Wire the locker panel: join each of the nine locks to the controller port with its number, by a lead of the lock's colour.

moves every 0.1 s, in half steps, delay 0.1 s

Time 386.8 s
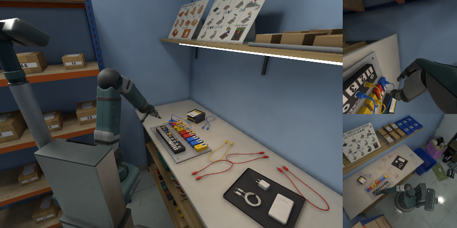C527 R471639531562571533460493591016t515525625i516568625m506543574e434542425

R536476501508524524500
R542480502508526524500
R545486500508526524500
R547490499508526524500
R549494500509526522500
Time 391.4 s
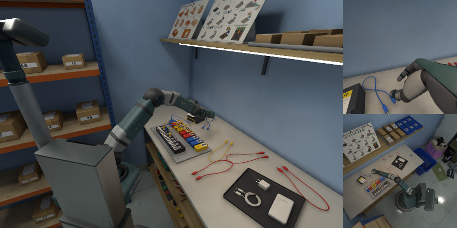C527 R566648537503566575600503493016t515525625i516569625m506543574e477572446

R544578517517510501500
R528572511513508501500
R517554504
R509534499504502500500
R503516498
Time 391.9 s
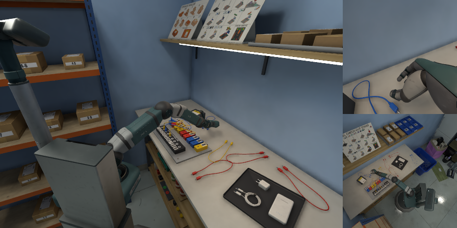C527 R576667542509555583599507485016t515525625i516569625m506543574e486592453

hold
hold
R493502504
R486508509499496498500
R476516518498494497500
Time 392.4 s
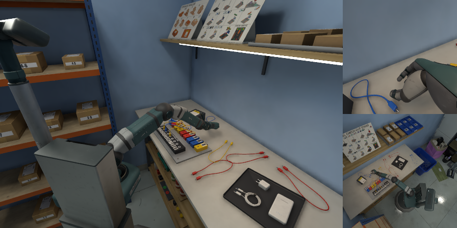C527 R576669543509554583599507485016t515525625i516569625m506543574e486593453

R470522524497492495500
R472530523497492495500
R477534517
R486528509500498500500
R495520503
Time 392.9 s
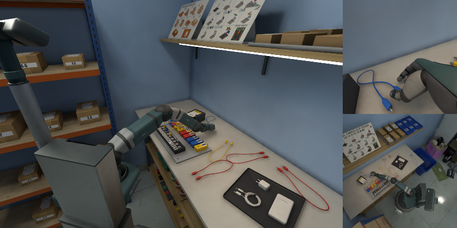C527 R569676548506556583600503491016t515525625i516569625m506543574e485596456

R500512500
R500504500
hold
hold
Rt500507500i500496500
hold
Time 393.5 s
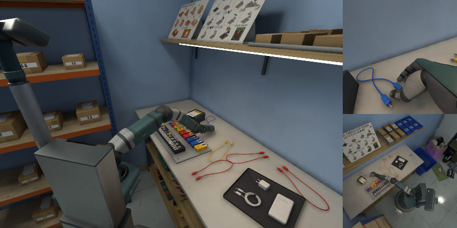C527 R569679548506556583600503491016t515525625i516569625m506543574e485598457

Rt500507500i500495500
Rt500506499i500495500
Rt500506500i500495500
Ri500495500
Rt500502500
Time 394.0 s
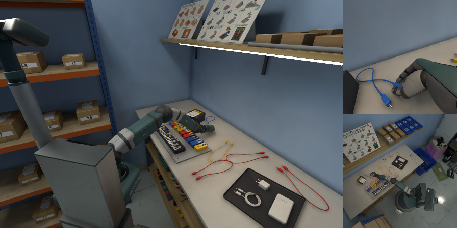C527 R569679548506556583600503491003t515535625i516562626m506543574e485598457

Rt501505498i501494498
Rt501511496i502489496m500500497
Rt501515494i502485494
Ri502486495m500500497
Rt501515495i502485495m500500497
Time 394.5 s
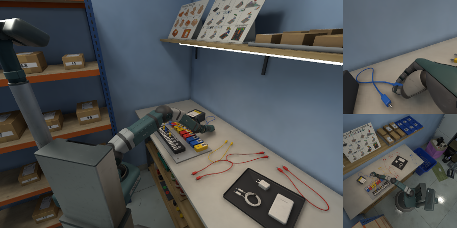C527 R569679548506556583600503491000t515537624i516560625m507544571e485598457

Rt502514495m500500497
Rm500500497
hold
R500498500m500500497
R499488498
R498474494
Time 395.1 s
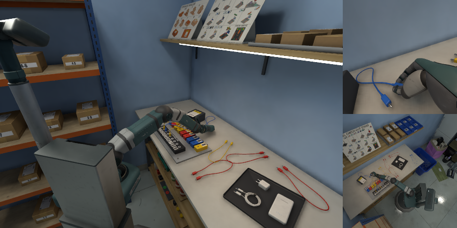C527 R569679548506556583600503491000t515537624i516560625m507544567e485598457

R495452484m500500497
R490438469499502498500
R481436443497504499500
R474446422498506501500m500501499
R470466408500508500500
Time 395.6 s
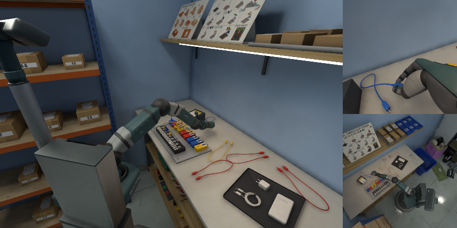C527 R567666540507556582599503489000t515537624i516560625m507544564e482584452

R466486401500508500500
R465496399498508501500
R465500396498510501500
R465500396500510500500
R465502396499510498500
